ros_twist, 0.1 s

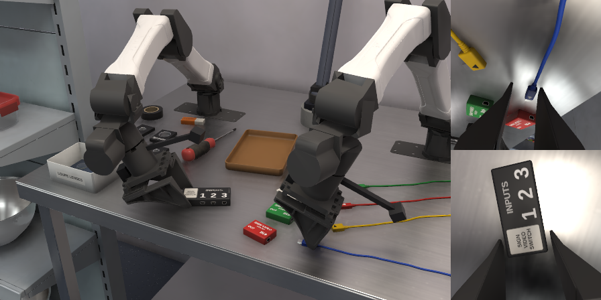R 470 -107 15, -20 37 -90, 89 45 -1, 56. L 491 166 14, 2 -40 -92, 99 11 -3, 31. Camera 1171 386 548, -77 -44 -46, -48 87 -3

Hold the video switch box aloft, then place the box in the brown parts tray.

right_twist: {linear: {x: 0.000, y: 0.000, z: 0.000}, angular: {x: 0.00, y: 0.00, z: 0.00}}
right_gripper: {position: 0.039}
left_twist: {linear: {x: 0.000, y: 0.000, z: 0.000}, angular: {x: 0.00, y: 0.00, z: 0.00}}
left_gripper: {position: 0.005}
